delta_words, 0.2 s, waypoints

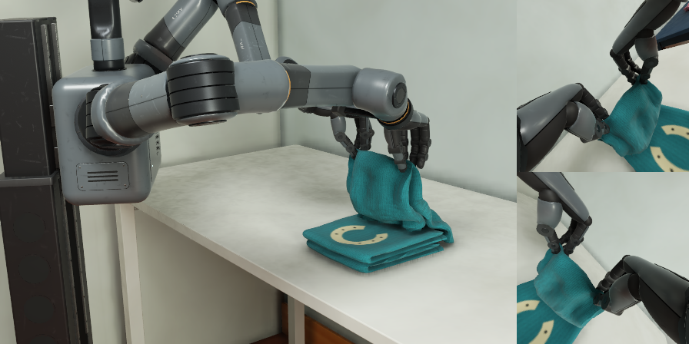R 275 319 1286, 16 96 23, 54 -28 79, 1, tips 19 35 124, 24 54 126, 6 52 126, -13 48 121. L 199 317 1384, 28 96 4, -94 29 -18, 0, tips 13 -37 123, 24 -53 126, 6 -55 127, -13 -48 121. Base. Camera 507, -1 25 97, 100 3 0

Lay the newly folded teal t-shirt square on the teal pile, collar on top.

R left 28 down 38 near 22 tipaway 1 close 1t504539479i498473487m500485492r500501500 L left 29 down 39 near 22 tipright 1 close 1t509462480i498526486m500518490r500500500 B500500500
